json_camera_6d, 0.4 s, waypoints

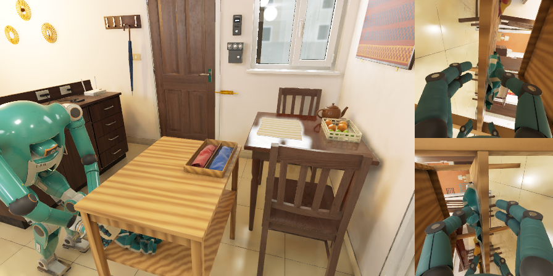R -505 514 1151, 93 30 -21, -19 88 43, 41, tips 0 -30 145, 12 29 146, -12 28 146. L -446 452 1298, 93 29 -21, 18 -88 -43, 42, tips 0 30 146, 12 -29 147, -12 -29 147. Base. Camera 1356, -1 -92 -39
{"right": {"position": [-0.505, 0.514, 1.151], "rotation": [-0.314, 0.364, -0.877, -0.191, 0.880, 0.434], "gripper": 0.041, "thumb": [0.000, -0.030, 0.145], "index": [0.012, 0.029, 0.146], "middle": [-0.012, 0.028, 0.146]}, "left": {"position": [-0.446, 0.452, 1.298], "rotation": [0.311, -0.368, 0.876, 0.178, -0.883, -0.434], "gripper": 0.042, "thumb": [0.000, 0.030, 0.146], "index": [0.012, -0.029, 0.147], "middle": [-0.012, -0.029, 0.147]}, "base": [0.000, 0.000, 0.000]}

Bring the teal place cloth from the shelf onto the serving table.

{"right": {"position": [-0.460, 0.528, 1.141], "rotation": [-0.314, 0.363, -0.877, -0.192, 0.880, 0.434], "gripper": 0.041, "thumb": [0.000, -0.029, 0.145], "index": [0.012, 0.028, 0.146], "middle": [-0.012, 0.028, 0.146]}, "left": {"position": [-0.396, 0.468, 1.288], "rotation": [0.311, -0.368, 0.876, 0.180, -0.883, -0.435], "gripper": 0.042, "thumb": [0.000, 0.030, 0.146], "index": [0.012, -0.029, 0.147], "middle": [-0.012, -0.029, 0.147]}, "base": [0.000, 0.000, 0.000]}
